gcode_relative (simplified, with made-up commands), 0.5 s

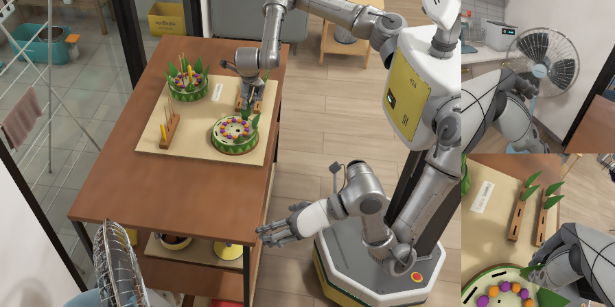R 571 -246 105, 25 24 -94, -61 -71 -35, 3, tips 17 41 135, 25 60 136, 7 61 135, -10 43 70. L 600 341 229, 50 -53 -68, -78 -62 -9, 104, tips 9 10 133, 25 -112 135, 7 -113 135, -11 -113 131. Camera 793 961 1155, -9 -68 -73, -99 16 -3

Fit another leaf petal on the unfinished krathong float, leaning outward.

T1 G91 G1 X-0.1 Y0.8 Z-15.0 A0.0 B0.0 C0.0 S0.8
